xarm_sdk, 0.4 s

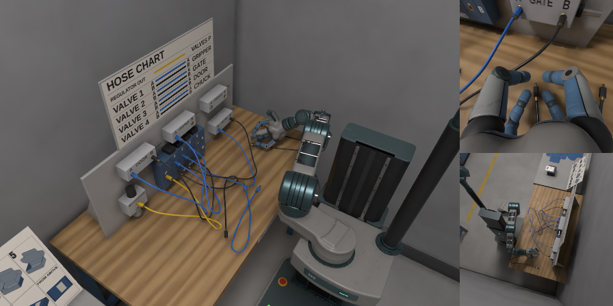R -351 -523 57, 27 -74 -61, -81 17 -56, 39, tips 0 -28 157, 29 0 157, 0 29 158, -28 0 158. Base. Camera 788 41 1146, -62 -39 -69, -54 84 1
arm.set_servo_cartesian([-351.4, -522.8, 57.4, -137.6, -33.7, -129.0])
arm.set_gripper_position(205)
arm.move_thumb(0.0, -28.3, 157.4)
arm.move_index(28.5, 0.0, 157.5)
arm.move_middle(0.0, 29.3, 157.8)
arm.move_ring(-28.4, 0.0, 157.6)
base.move(0.0, 0.0, 0.0)

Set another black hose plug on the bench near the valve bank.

arm.set_servo_cartesian([-349.2, -525.7, 29.0, -137.6, -33.7, -125.5])
arm.move_index(28.9, 0.0, 157.4)
arm.move_middle(0.0, 28.9, 157.7)
arm.move_ring(-28.3, 0.0, 157.7)
base.move(-0.1, 0.0, 0.0)
